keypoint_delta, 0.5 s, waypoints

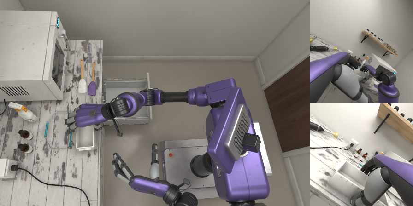R -286 1302 359, -27 96 -3, -96 -27 -10, 118, tips 26 10 218, 36 154 220, 7 153 220, -21 152 213, -49 154 191. L 24 1088 180, -28 32 90, 96 5 28, 168, tips 26 18 216, 37 -182 218, 7 -183 219, -22 -184 213, -49 -181 180. Camera 2274, 10 92 38, 99 -11 0

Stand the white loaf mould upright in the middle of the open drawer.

R500506500490498498509503500t500495500i500486500m500483500r500486500l500493500 L500500500
